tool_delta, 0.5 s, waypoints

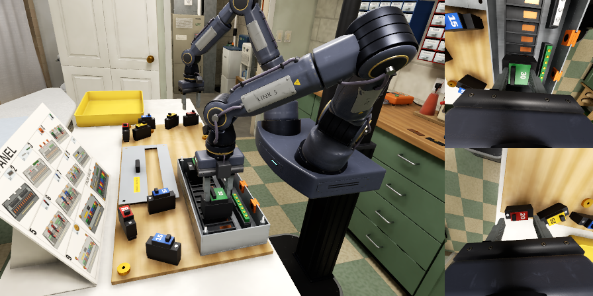R -122 425 1252, 0 100 0, -83 0 -56, 60. L 12 427 578, 0 100 0, 96 0 28, 43. Base. Camera 532, 3 45 89, 100 -6 0

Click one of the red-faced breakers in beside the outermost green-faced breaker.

R500500500 L500500504500500499490 B500500500
